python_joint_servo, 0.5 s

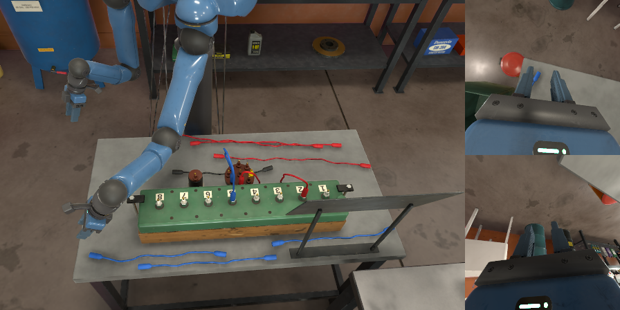R joints -12 -3 137 -10 -110 17, 438 -175 934, 41 -7 -91, 18 98 0, 36. L joints 20 45 72 30 -97 128, 725 332 1011, 43 -38 -82, -65 -76 0, 36. Torso joints 646. Base. Camera 837 959 2038, -49 -36 -79, -64 77 5
right.servo_j([-0.213, -0.060, 2.385, -0.171, -1.915, 0.299])
right.gripper.move(0.036)
left.servo_j([0.350, 0.794, 1.250, 0.529, -1.697, 2.241])
left.gripper.move(0.036)
torso.move(0.646)
base.move(0.000, 0.000, 0.000)

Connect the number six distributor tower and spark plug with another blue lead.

right.servo_j([-0.213, -0.061, 2.384, -0.171, -1.914, 0.299])
left.servo_j([0.351, 0.747, 1.088, 0.530, -1.512, 2.131])
